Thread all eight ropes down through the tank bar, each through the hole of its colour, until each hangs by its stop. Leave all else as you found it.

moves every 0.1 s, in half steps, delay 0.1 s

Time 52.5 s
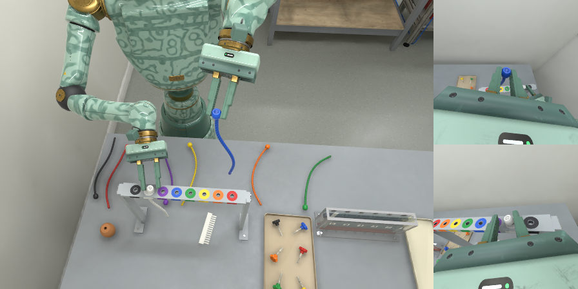C559 R453688329513536408401501486030e382681408 L501611336474553419405501531018e557587440

R494484547499496499500 L454470473
R514480555491478497500 L444464466
R538476559486458495500 L438460460499500501500e427500463
R566478550483450492500 L441462463e427502466
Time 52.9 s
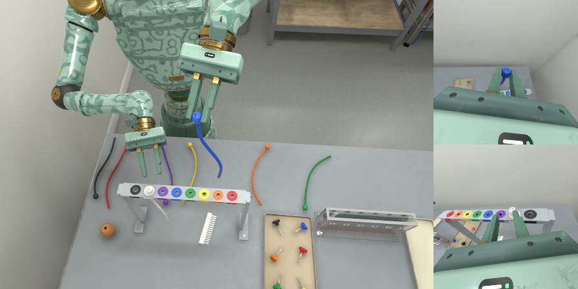C559 R455685339524532408403501475030e377683411 L491605329474554420405500531018e547587433

R587482537481450493500 L450466468e433506472
R591484529481454493500 L463474475e444508477
R583486527484458493500 L473480479e454510481
R558490520489468495500 L480484486e467506488
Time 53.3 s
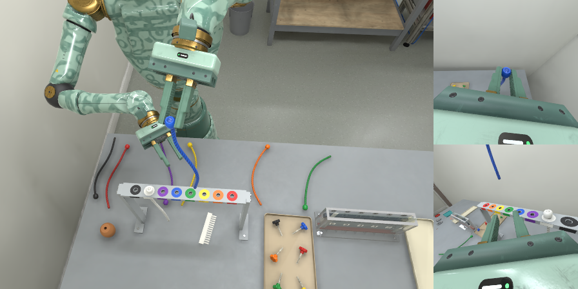C559 R472681347555518419417501444030e373680410 L481598323474553419405500531018e533588427

R534494514494480497500 L487490493
R516496507496490499500
R507498504 L499498501
hold
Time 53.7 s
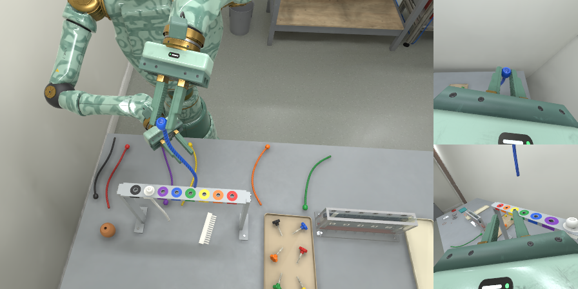C559 R479680349565514426425500434030e374678409 L479597321474553419405500531018e528589425

hold
hold
hold
L501498501
L501496501
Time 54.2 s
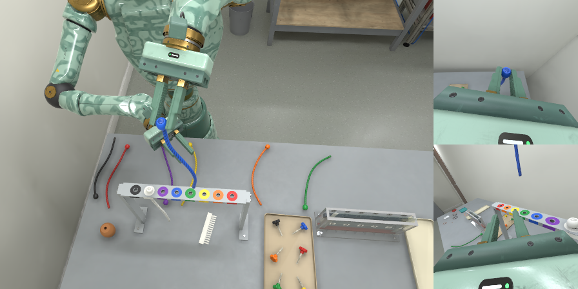C559 R479680349566514426425500434030e374678409 L479597321474553419405500531018e528589425

hold
hold
hold
L497502503
L496504504
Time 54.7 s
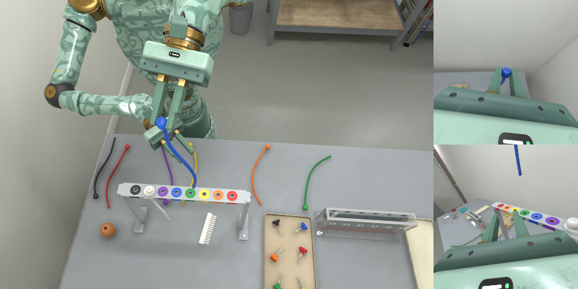C559 R479680349566514426425500434030e374678409 L479597321474553419405500530018e528589425

L493506507
L489510509
L483514512
L480518515
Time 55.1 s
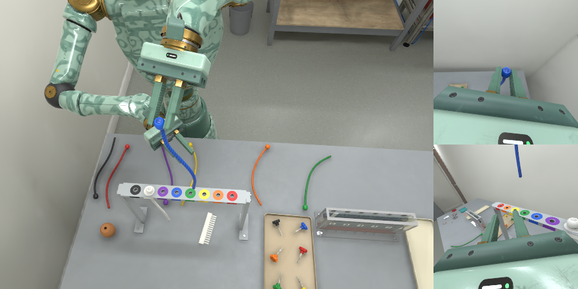C559 R479680349566514426425500434030e374678409 L477598322474553419405500531018e528588426

L476524516
L473528516
L472530517
L471528519e489488509
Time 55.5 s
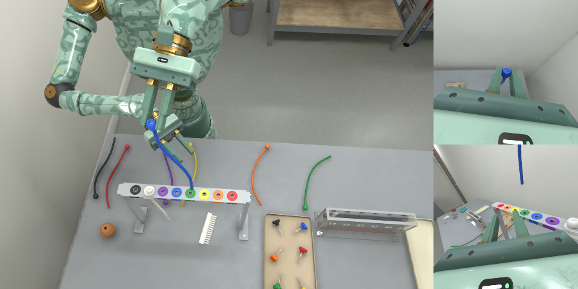C559 R479680349566514426425500434030e374678409 L472603325474553419405500530018e528587427

L473524516
L476520516
L482516513
L489514509
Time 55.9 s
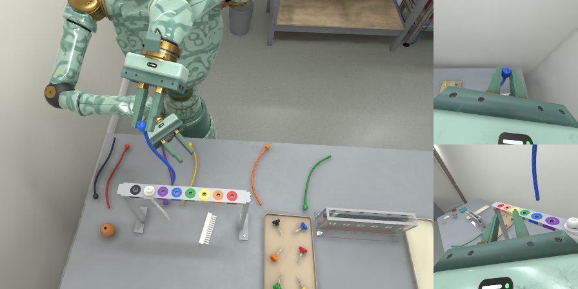C559 R479680349566514426425500434030e374678409 L466609328474553419405500531018e526585428

L492510506
L493504504
hold
hold
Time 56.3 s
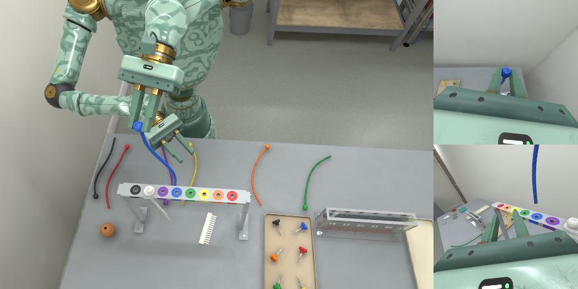C559 R479680349566514426425500434030e374678409 L464611329474553419405500531018e525585428

hold
hold
hold
L500504503
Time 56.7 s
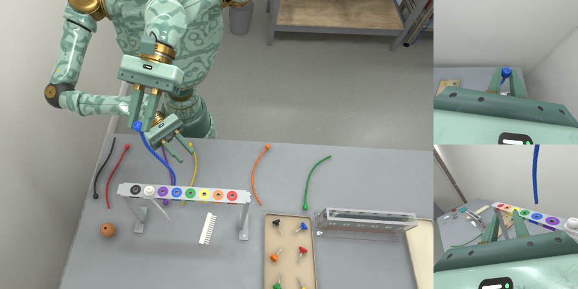C559 R479680349566514426425500434030e374678409 L464611329474553419405500531018e525585428

L499510504
L497512506
L497510506
L499510504
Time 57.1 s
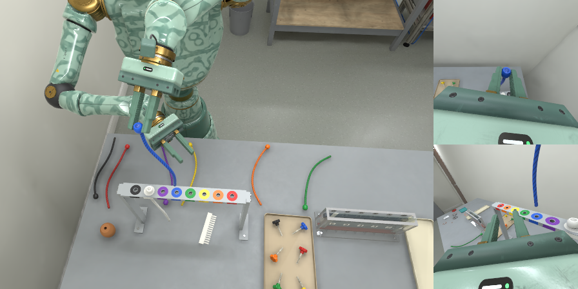C559 R479680349566514426425500434030e374678409 L463614330474553419405500531018e525585429

L499510504
L499510504
L499510504
L499506501
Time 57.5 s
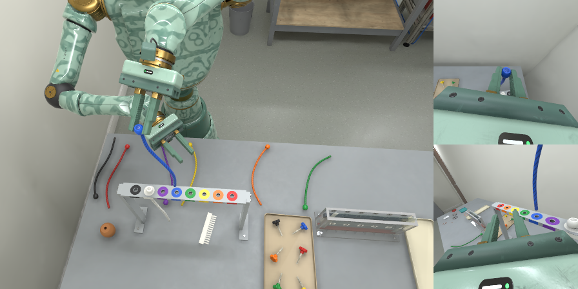C559 R479680349566514426425500434030e374678409 L463616331474553419405500531018e526584429

L500500497
L501498496
L501500496
L501500499
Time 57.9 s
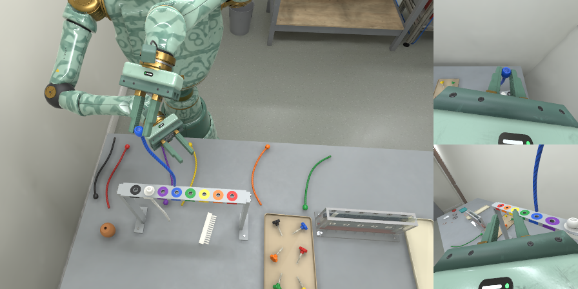C559 R479680349566514426425500434030e374678409 L463616330474553419405500531018e525585428

hold
hold
hold
hold
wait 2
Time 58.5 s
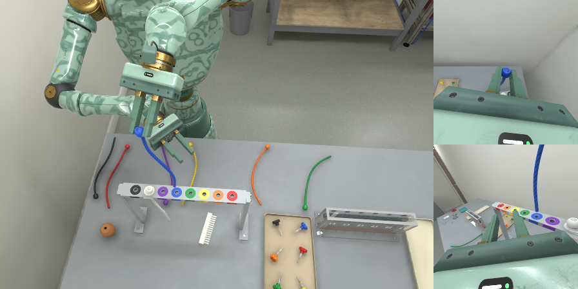C559 R479680349566514426425500434030e374678409 L463617330474553419405500531018e526585428

hold
L500504500
L500510500e496498501
L501512499e496498501
L501510499
L503510497
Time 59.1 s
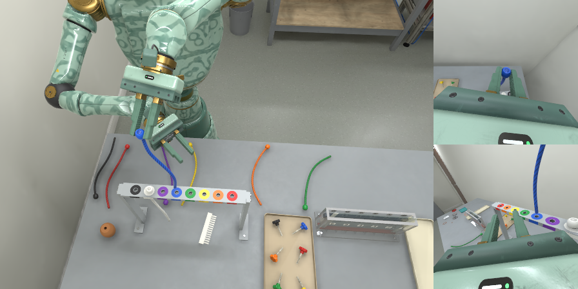C559 R479680349566514426425500434030e374678409 L463618329474553419405500531018e525585428

L503510497
L503506497
L501504496
L501504496
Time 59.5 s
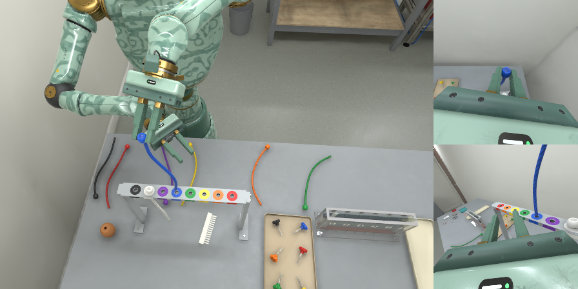C559 R479680349566514426425500434030e374678409 L464621328474553419405500531018e525586427

L501504496
L503502497
L503502497
L501504496
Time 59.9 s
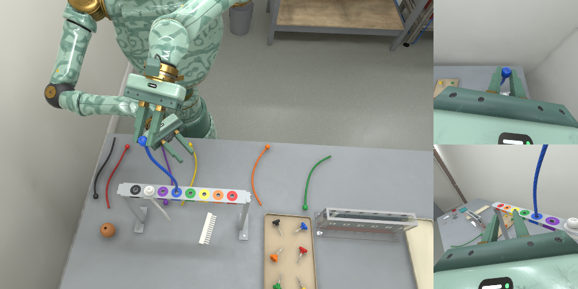C559 R479680349566514426425500434030e374678409 L464622327474553419405500531018e525587426

L501504496
L501506499
L501504499
L499506501
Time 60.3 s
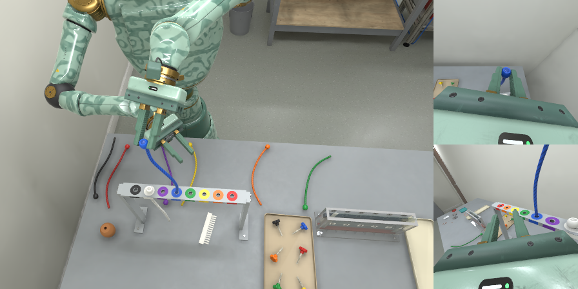C559 R479680349566514426425500434030e374678409 L465623326474553419405500531018e525588426

L497508503
L497510503
L500512503
L500518503
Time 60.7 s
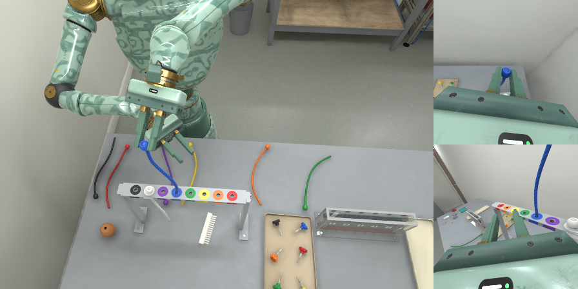C559 R479680349566514426425500434030e374678409 L464625326474553419405500531018e525588426

L500524503
L499528501e508514489
L500530500
L501528501501500501500
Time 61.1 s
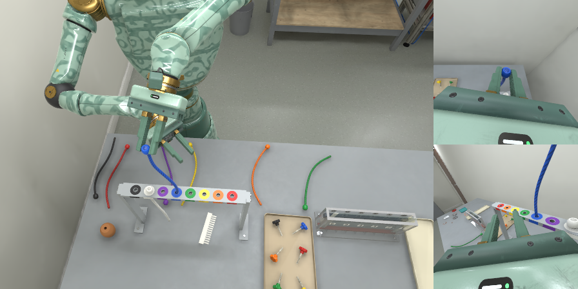C559 R479680349566514426425500434030e374678409 L464630327474553419405500531018e526589424

L500524503e506514491
L499516501e508516491
L499508501e507512493
L501502501e504506496
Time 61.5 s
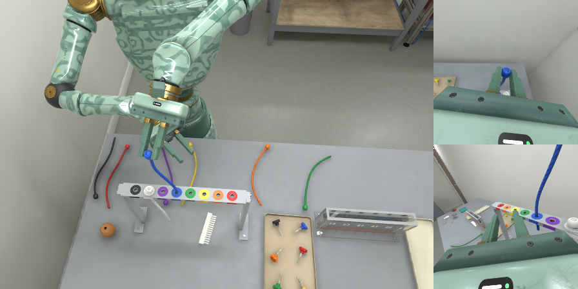C559 R479680349566514426425500434030e374678409 L464635326474553420405499531018e527593422

hold
hold
hold
R490508504503502503522 L501508501
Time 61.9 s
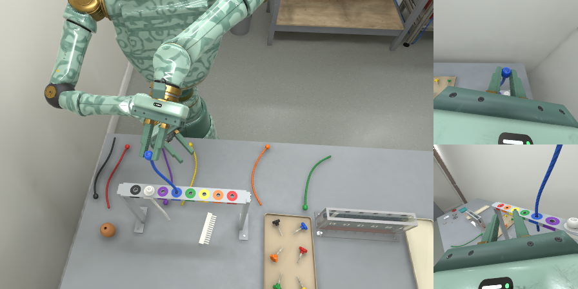C559 R479680349566514426425500434030e374678409 L464636326474553420405499531018e528593422

R479518507506502503500 L504520501497500500500
R458536515511504505500 L507542501493500502500
R438550521514506508500 L510560501493498502500
R424564527517506511500 L511576503492498503500
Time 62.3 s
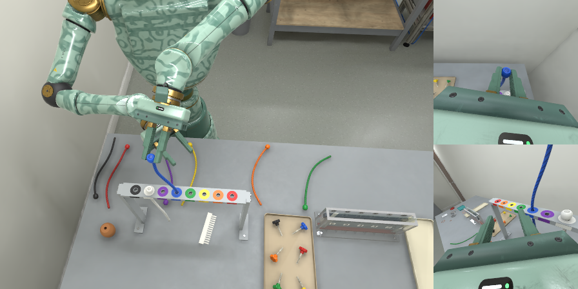C559 R474684351564519425424501435052e370678410 L465641326474551418405500531018e529595421

R414574531521508512500 L513586501489498503500
R410576533523508514500 L516590501489498503500
R409578531523508514500 L516588501489498503500
R409578531523508514500 L514588503489498503500
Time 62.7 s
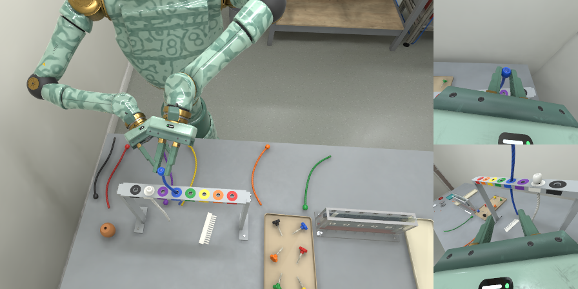C559 R456699357557535426420503440052e356677418 L468659326474545415404500529018e534607416

R409576534523510514500 L511586503490498504500
R407578536523510514500 L510578501492498503500
R409576534523508514500 L508568500493500502500
R409578534523508514500 L506556500
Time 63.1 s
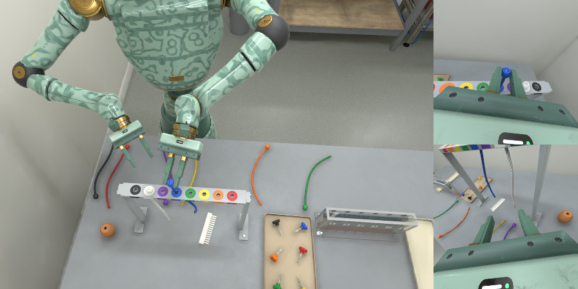C559 R436716364548552430416505446052e344672428 L471678327475539411404500527018e539625412

R407576533521508515500 L503546500
R407576533523508514500 L500532500
R410574530523508514500 L499520501500500500512
R411570523523508514500
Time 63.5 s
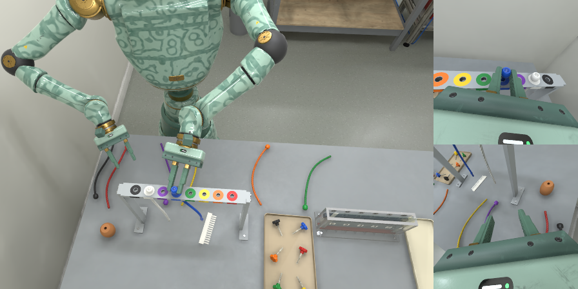C559 R416733371538568437412505452052e336667435 L472688326475537411404500527018e539634411

R414564509520508514500
R416558492519508512500 L500500500
R420554479519508512500
R423548465516508512500
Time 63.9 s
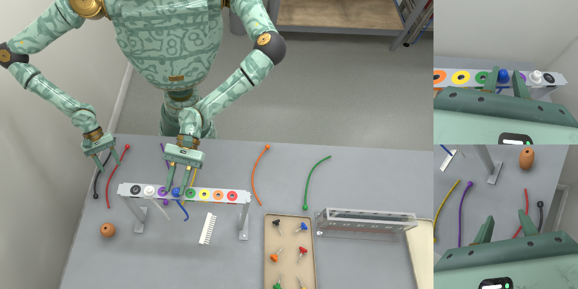C559 R397747373527580447409503458052e333663437 L472689326475537411404500527030e539635411

R427544457514508511500
R431540456510506507500
R440534459504502504500
R457524470
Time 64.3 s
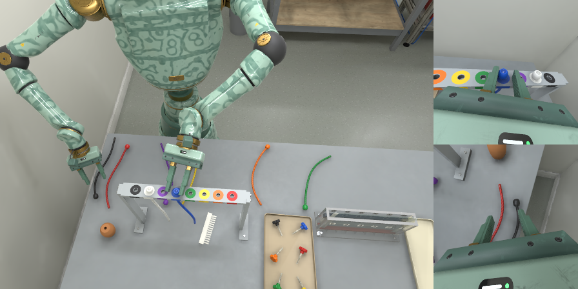C559 R381757365519587454407501463052e336663432 L472689326475537411404500527030e539635411

R474512481
R486506492
hold
hold
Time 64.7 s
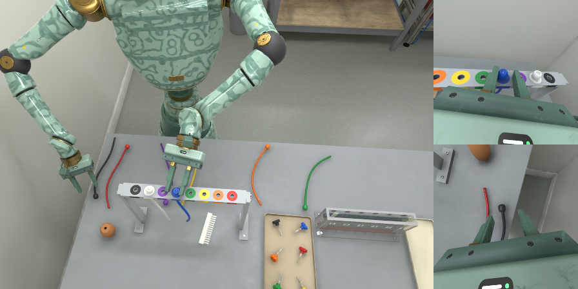C559 R374761360518587454407500463052e338663429 L472689326475537411404500527030e539635411

R501498501
hold
hold
hold
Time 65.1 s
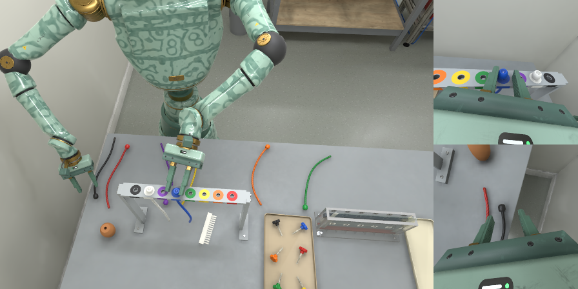C559 R374761360518587454407500463052e338663429 L472689326475537411404500527030e539635411

L504494513501498501522
L508490530501498504500
L514488552503496508500
L517492572509492514500
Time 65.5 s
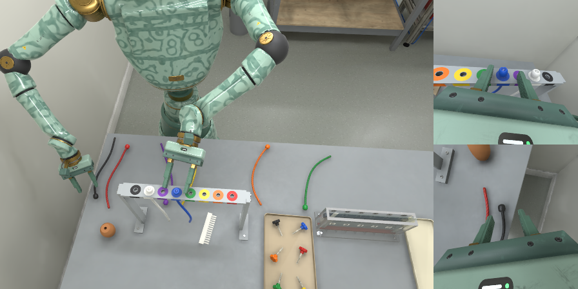C559 R374761360518587454407500463052e338663429 L472688329475538411404499527052e541634411

L513506579519476535500e536514512
L504524579531460555500
L497538578537454566500
L494546572538452567500
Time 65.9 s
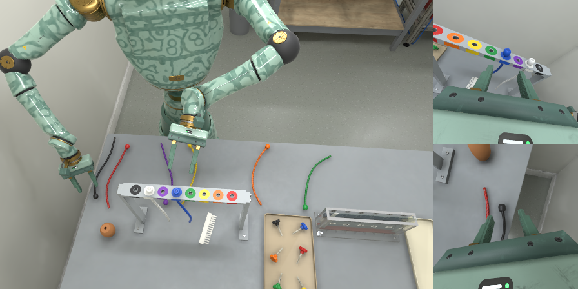C559 R374761360518587454407500463052e338663429 L475690345480544412404472508052e549637414

L494548569537448566500
L491548572535444567500
L491548572532440562500e489576514
L494548572531438557500e482574516
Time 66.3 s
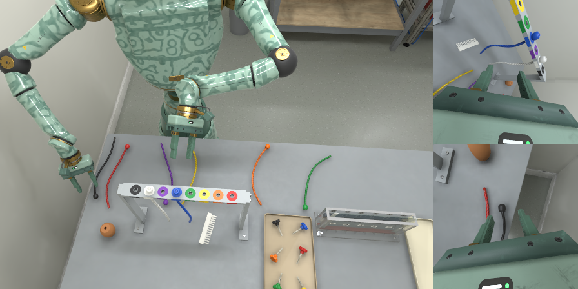C559 R374761360518587454407500463052e338663429 L473700361486558420436433463052e551654417

L493548571529436556500e481576520
L493550571531434555500
L493548571529432553500
L494546572526428550500
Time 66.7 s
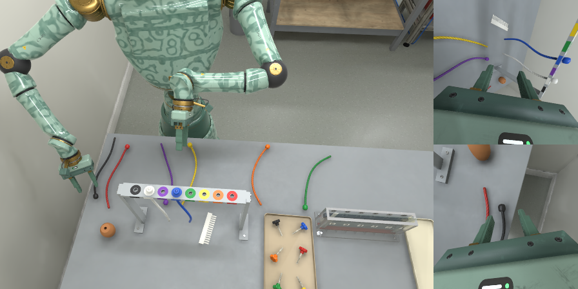C559 R374761360518587454407500463052e338663429 L472711376494571430494429429052e547670421

L494546572522424546500
L494548572521422542500
L493548571521420539500e459576557
L493546568521420539500e462570563
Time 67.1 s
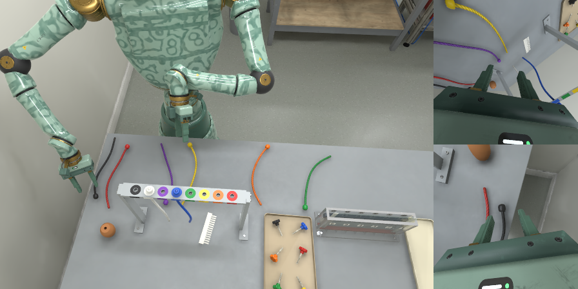C559 R374761360518587454407500463052e338663429 L470721392502582442557451434052e540689431

L495546557516418538500e462562566
L497548541515416534500e463554564
L500552523513414529500e464542557
L503560511510414527500e466534550
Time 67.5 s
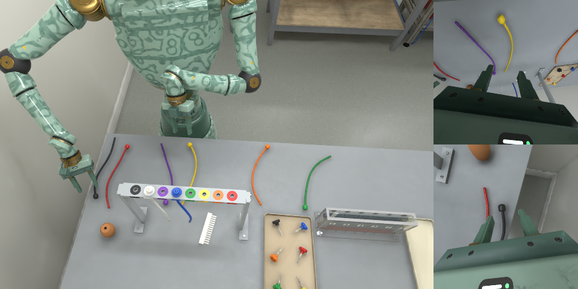C559 R374761360518587454407500463052e338663429 L469732404509590458596480478052e531702445

L503570517508412524500e468532553
L505576527506416520500e474528553
L503578528503438514500e491516536
L503576520502464510500e506504517
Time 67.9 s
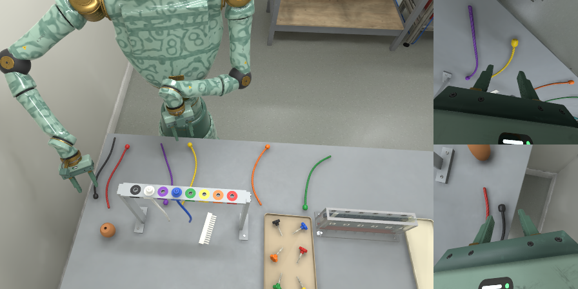C559 R374761360518587454407500463052e338663429 L470747408516595472591497541052e524709457

L503558511501486504500e510500504
L502536507
L500518503
hold
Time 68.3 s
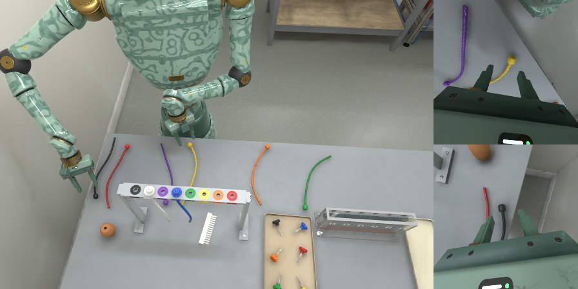C559 R374761360518587454407500463052e338663429 L471760412517596476583499555052e525710459

hold
hold
R508510494500500500484 L506510503499500501484
R515520487 L510524507
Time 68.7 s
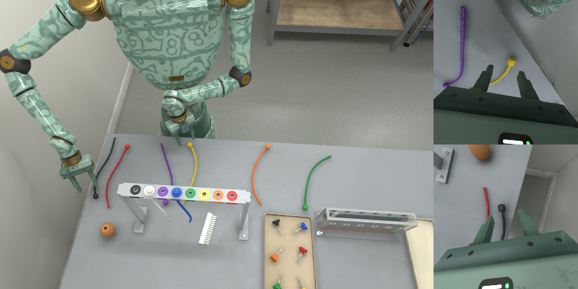C559 R374761360518587454407500463048e338663429 L470761412516596475584500555052e525710459

R519530483 L511536508
R519534480 L510538507
R512532481 L504530504
R507524484 L500518503
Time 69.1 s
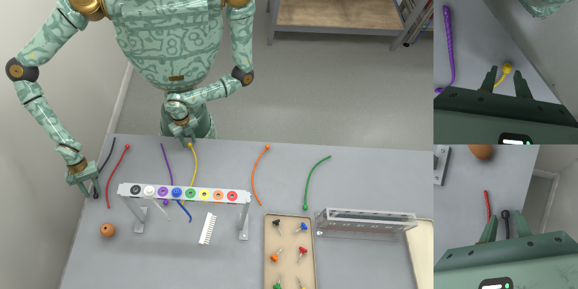C559 R378768355518587454407500463036e343668425 L473769413516595475583500555036e528710459

R504516490
R501510493
hold
R500502497
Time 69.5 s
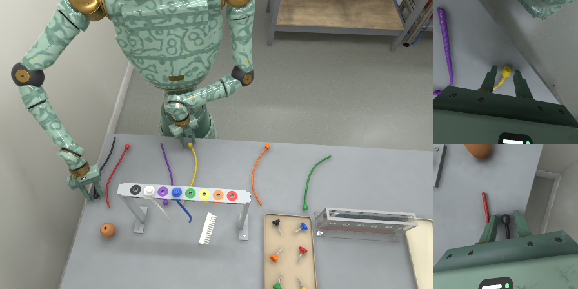C559 R379771354518587454407500463036e347671422 L473770413516596475584501555036e528710459

hold
L501500499
hold
L500504500
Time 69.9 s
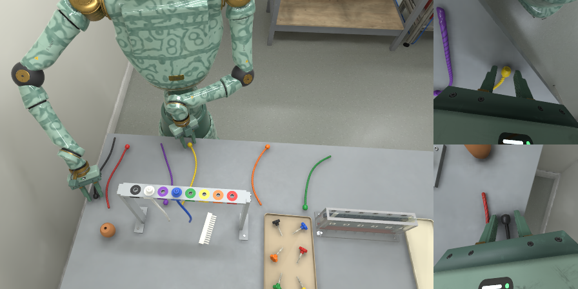C559 R379771354518587454407500464036e347671422 L473770413516596475584501555036e528710460

L499506499
L499508499
L500506500
L500506500
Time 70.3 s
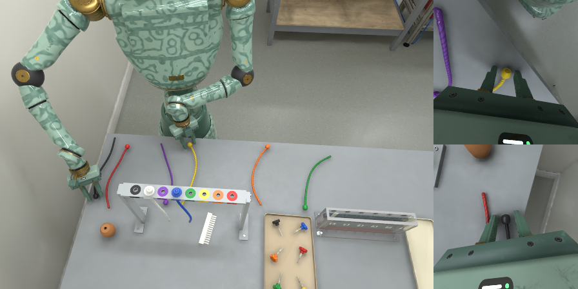C559 R379771354518587454407500464036e347671422 L473772413516595475584501555036e528710459

L500508500
L500508500e503496491
R500500500500500500500 L500500500e500500500
hold
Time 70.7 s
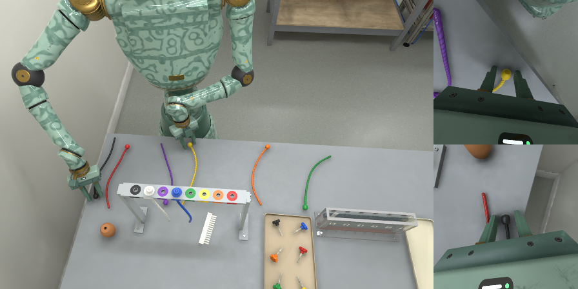C559 R379771353518587454407500464036e347671422 L473772413516595475584500555036e528710459

hold
hold
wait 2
R500500500500500500464 L500500500500500500464
hold
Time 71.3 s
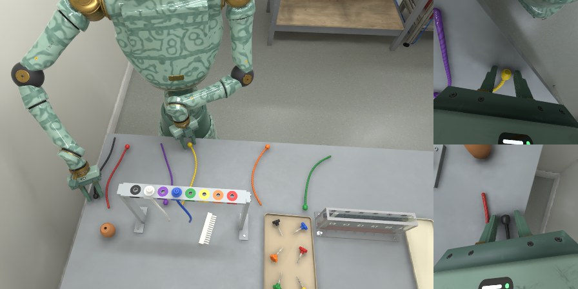C559 R379771353518587454407500464036e347671422 L473772413516596475584500555036e528710459

hold
hold
hold
hold
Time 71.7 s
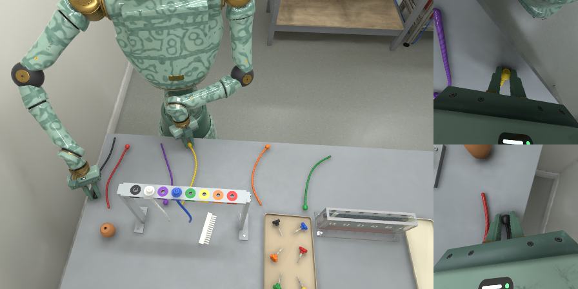C559 R379771353518587454407500464018e347671422 L473772413516596475584500555018e527710459

hold
hold
R501502499
hold
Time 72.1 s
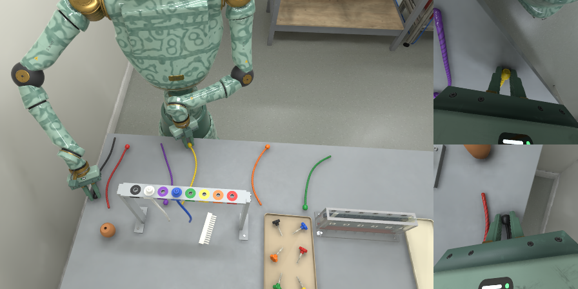C559 R379771353518587454407500464018e347671422 L473772413516596475584500555018e528710459

hold
hold
hold
hold
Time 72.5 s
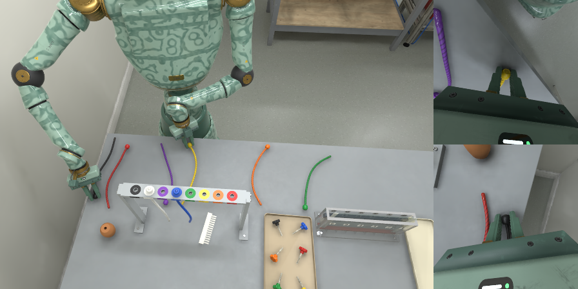C559 R379771353518587454407500464018e347671422 L473772413516596475584500555018e528710459

hold
hold
hold
hold
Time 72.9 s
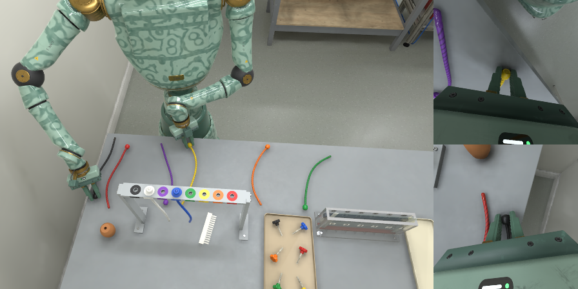C559 R379771353518587454407500464018e347671422 L473772413516596475584500555018e528710459

R501492499 L503490491500504500500
R501478499 L503480483500510500500
R500456500 L504462479499518499500
R503434500 L502444480500528497500
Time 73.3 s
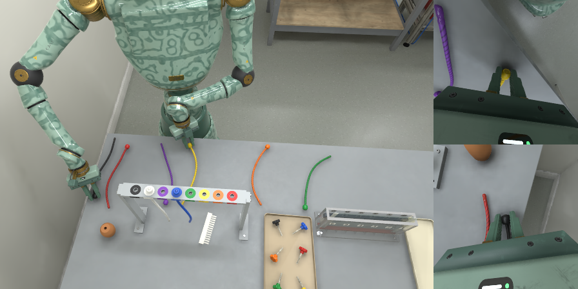C559 R379769353518587454407500464018e346669423 L473770411515596475585500552018e528709458

R508410500496500499500 L501434482499542496500
R515392495489502497500 L498430482496554493500e530480465
R521384493483502495500 L496434487493560490500e533476463
R527382492480504495500 L493442493490564490500e533474465
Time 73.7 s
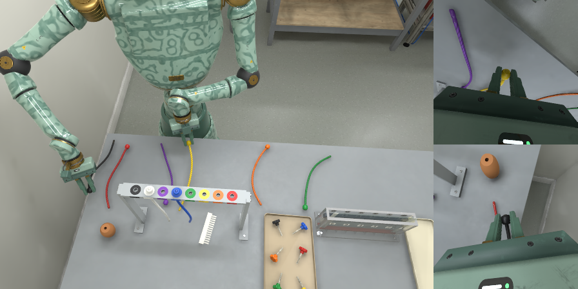C559 R381751353518585451407499464018e338661427 L473756407509595469597498524018e534706453

R528382494480504495500 L490448499490566490500e533472468
R530384498479504493500 L489448503490566490500e532468467
R528386508477504495500 L490450496488566489500e533464463
R529388519476504493500 L493450485487566488500
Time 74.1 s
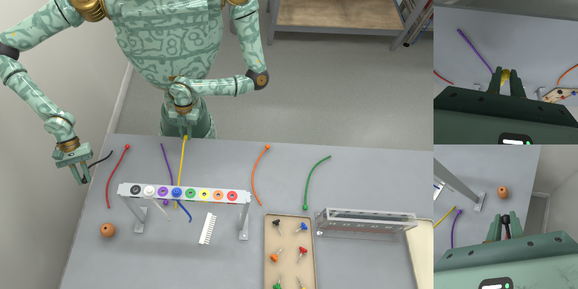C559 R387725352520576438406498467018e332653434 L471744406499592460596490475018e541700446

R530392529474504492500 L494450477483564486500
R529396531473504493500 L494448477476560485500
R530396498473504493500 L494448477473560485500
R532394461472502492500 L493450479473560485500
